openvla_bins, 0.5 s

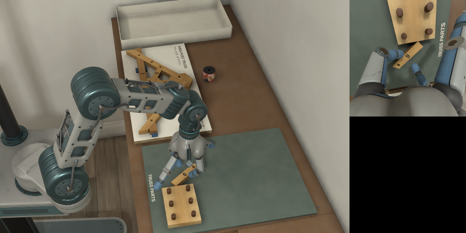R 34 164 1291, -5 73 68, -71 -51 49, 34, tips 0 -27 158, 124 0 138, 0 26 157, -124 0 138. Base. Camera 1115, -2 -68 -73

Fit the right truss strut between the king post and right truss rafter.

128 141 141 128 128 128 51 128 130 127 128 128 128 128 126 127 128 128 128 128 128 128
